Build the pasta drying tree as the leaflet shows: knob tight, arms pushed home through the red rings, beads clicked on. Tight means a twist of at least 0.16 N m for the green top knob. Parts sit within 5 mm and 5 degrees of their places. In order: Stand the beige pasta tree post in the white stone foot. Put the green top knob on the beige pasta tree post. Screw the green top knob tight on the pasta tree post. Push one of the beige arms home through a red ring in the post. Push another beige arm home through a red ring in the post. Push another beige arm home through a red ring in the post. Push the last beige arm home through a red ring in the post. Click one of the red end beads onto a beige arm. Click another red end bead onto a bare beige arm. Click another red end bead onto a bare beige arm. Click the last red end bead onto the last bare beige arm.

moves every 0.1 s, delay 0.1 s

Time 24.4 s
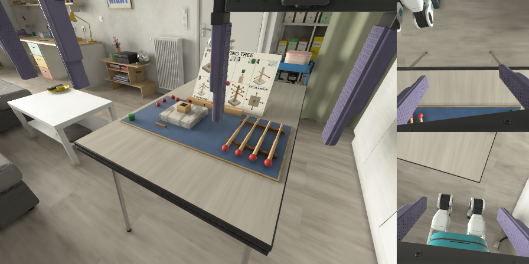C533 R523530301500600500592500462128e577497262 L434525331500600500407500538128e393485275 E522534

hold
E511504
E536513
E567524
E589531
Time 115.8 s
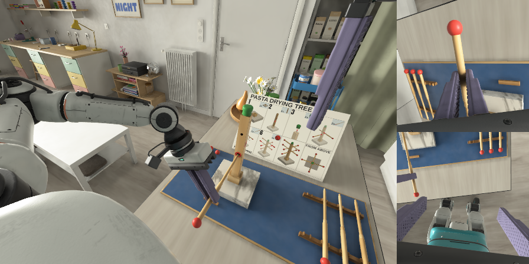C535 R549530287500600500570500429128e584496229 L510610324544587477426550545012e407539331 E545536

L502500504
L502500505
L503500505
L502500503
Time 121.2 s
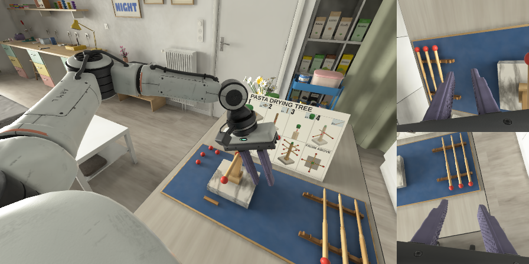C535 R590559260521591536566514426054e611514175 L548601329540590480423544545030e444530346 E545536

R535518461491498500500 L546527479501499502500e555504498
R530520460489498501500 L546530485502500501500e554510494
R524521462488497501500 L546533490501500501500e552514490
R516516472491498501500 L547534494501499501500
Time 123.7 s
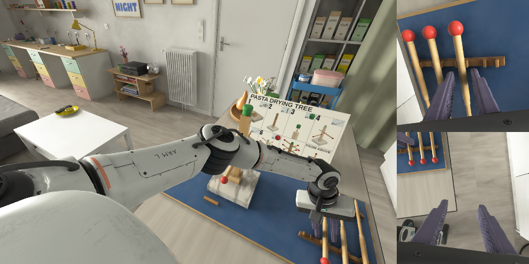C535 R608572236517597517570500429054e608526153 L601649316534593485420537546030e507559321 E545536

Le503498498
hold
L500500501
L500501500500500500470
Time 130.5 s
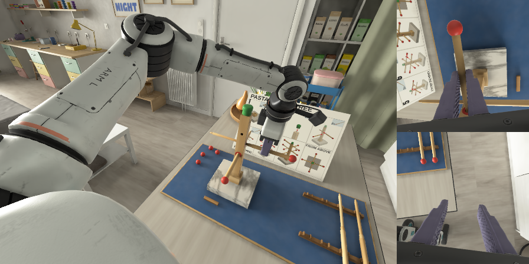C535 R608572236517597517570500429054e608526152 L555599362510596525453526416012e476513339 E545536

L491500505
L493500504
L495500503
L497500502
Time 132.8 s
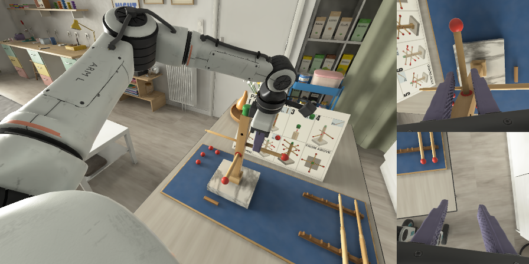C535 R608572236517597517570500429054e608526152 L550593363510597524452526416030e470511340 E545536

L518491464495518500500e507495496
L525498456494524499500e511502498
L528506454494527498500e514509500
L529513455495529497500e516513500
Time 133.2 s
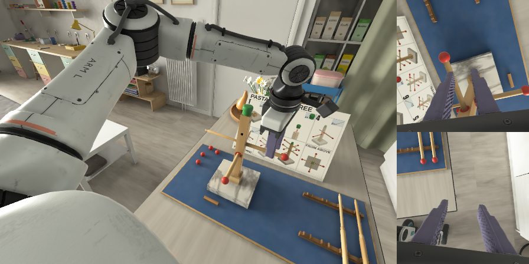C535 R608572236517597517570500429054e608526153 L557589348515598514432521430030e473509338 E545536

L530519459496529496500e519517500
L531524462498529495500e521520499
L531529465499529495500e522523498
L530533467500528495500e525526496
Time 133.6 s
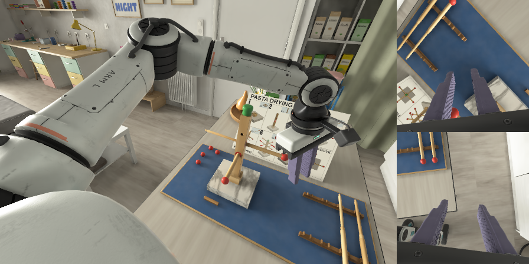C535 R608571236517597517570500429054e608526153 L571597329523597500409522466030e481516338 E545536

L531536469500527494500e525528494
L530539471501526494500
L530540472502525494500
L530540473503524494500
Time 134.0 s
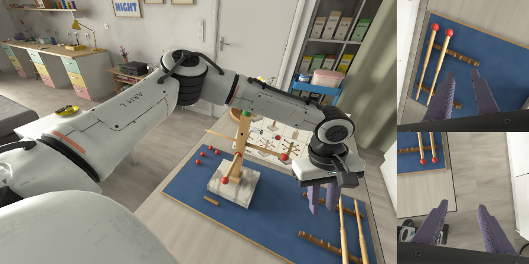C535 R608571236517597517570500429054e608526153 L584613315528595489405529506030e493529335 E545536

L528539476503522494500
L526535479503520494500
L519526485502514495500
L511516491502508497500
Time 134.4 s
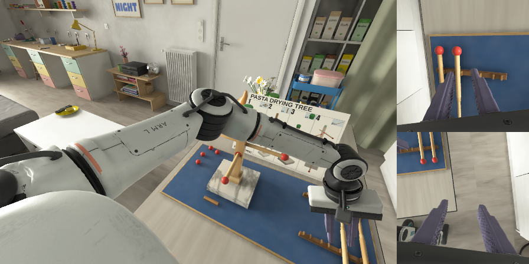C535 R608571236517597517570500429054e608526153 L596630304531593482415536539030e505544327 E545536

L506507496501504498500
L502502499
hold
hold
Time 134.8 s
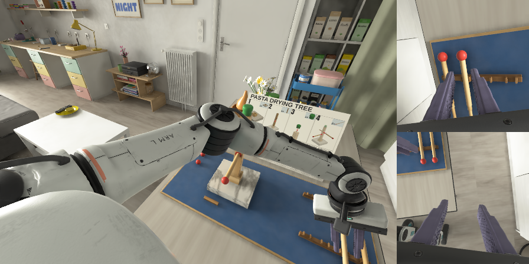C535 R608571236517597517570500429054e608526153 L600634301532593480420538547030e507549324 E545536

hold
L501504501e502499498
L503508500501499500500
L506514498
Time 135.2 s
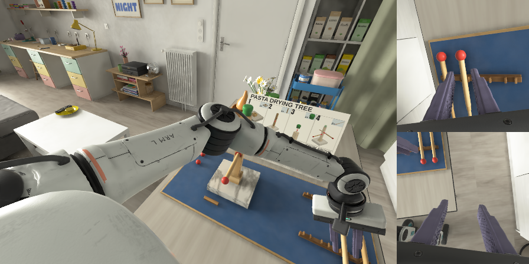C535 R608571236517597517570500429054e608526153 L600636301532593481420537546030e507549324 E545536

L507520497
L508522497
L508521497
L506517497
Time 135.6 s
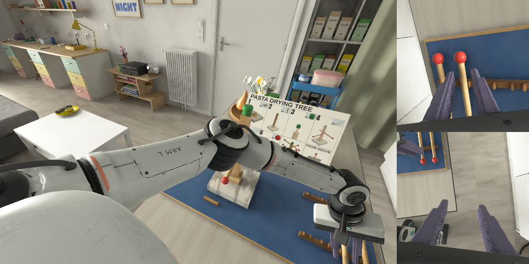C535 R608572236517597517570500429054e608526152 L603644300532593481419537546030e511554319 E545536

L505513498
L503508499
L502505499
hold
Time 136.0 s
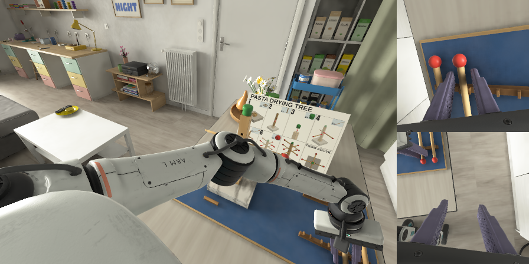C535 R608572236517597517570500429054e608526153 L605649299532593481419537546030e513559314 E545536

hold
L500500500501500500470
L500500500
hold
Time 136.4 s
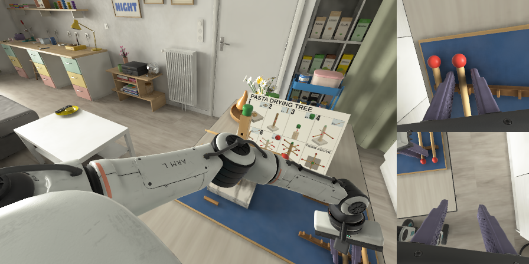C535 R608572236517597517570500429054e608526153 L605650299532593482419537546030e513559313 E545536

hold
hold
hold
hold
hold
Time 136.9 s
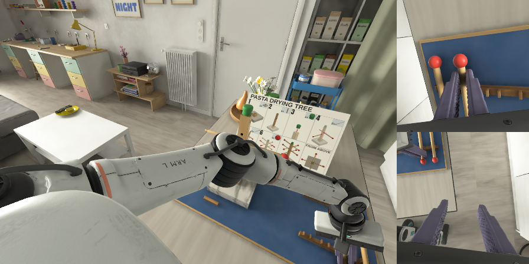C535 R608572236517597517570500429054e608526153 L605650299532593482420537546012e513559313 E545536

L500496501
L499491501
L498483501
L496477501500502500500e496482512
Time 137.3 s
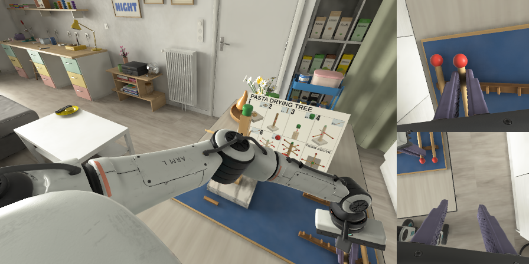C535 R608572236517597517570500429054e608526152 L605647299532593482419537546012e513558314 E545536

L487470504501507502500e491476517
L476465508502511503500e486474523
L467463513502515504500e479473526
L459464517503517504500e472473528
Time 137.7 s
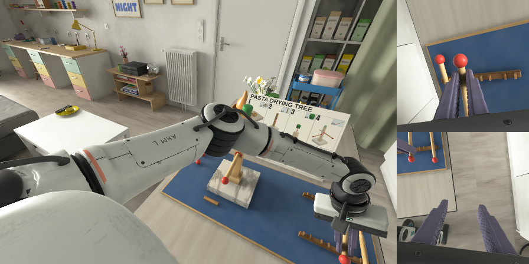C535 R608572236517597517570500429054e608526152 L597633302528594481425534557012e509548322 E545536

L455466520504518503500e468475528
L454468522504518502500e465476525
L452471523505517502500
L451473525506517502500
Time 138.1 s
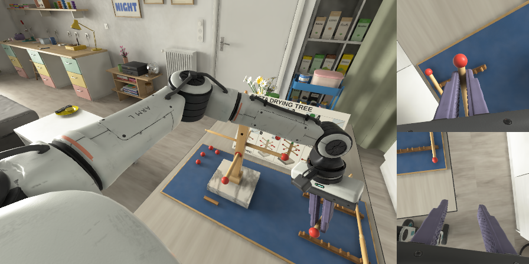C535 R608571236517597517570500429054e608526152 L578618311520596482442527577012e494536335 E545536

L452475526506517501500
L452477527506516500500e456484514
L451478528506515500500e454485511
L451479529507515500500e452489508
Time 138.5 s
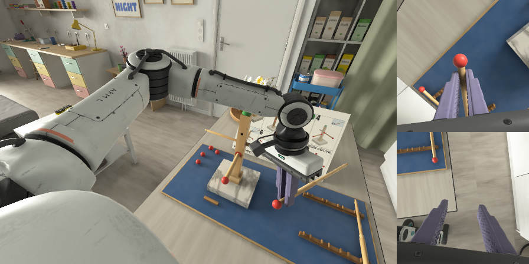C535 R608571236517597517570500429054e608526152 L556607323517598487463519591012e475528343 E545536

L451480530507515500500e451492505
L451481530507515500500e449495502
L451482531508515500500e450496498
L452483533509515500500
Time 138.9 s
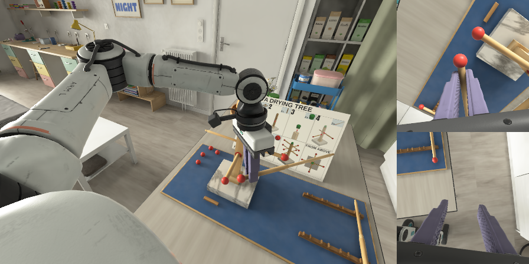C535 R608572236517597517570500429054e608526152 L535598336516598494485509598012e452525345 E545536

L452484533509514499500
L452484534509513499500
L452485535510513499500
L454485536511513499500
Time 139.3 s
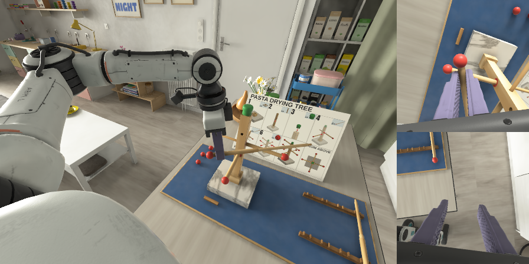C535 R608571236517597517570500429054e608526152 L514590351519598504506495600012e429526342 E545536

L455486537512513500500
L455486538512512500500
L456487540513511499500
L457487542514511499500
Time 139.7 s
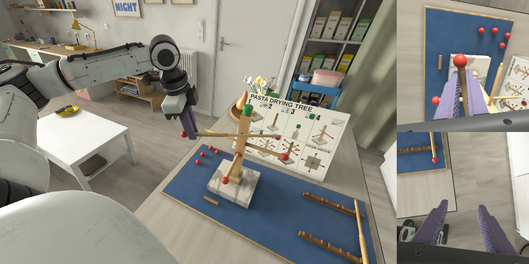C535 R608571236517597517570500429054e608526152 L494584367523596517525477594012e410533333 E545536

L459487544516510499500
L463488546518508499500
L469489551520506498500e483515481
L477490553522505497500e487514484
